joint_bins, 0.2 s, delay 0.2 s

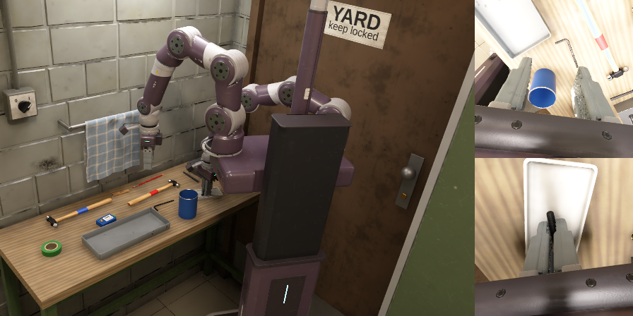R joints -49 72 28 55 1 24 114, 355 151 20, 0 1 -100, 91 41 1, 8. L joints 46 1 62 95 1 23 -149, 263 401 224, -1 -1 -100, 98 -20 0, 52. Torso joints 864. Base. Camera -1143 556 1011, 84 -29 -47, -27 -96 11

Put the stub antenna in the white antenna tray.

128 129 127 127 128 129 128 61 128 128 128 128 128 128 128 141 128 128 128 128
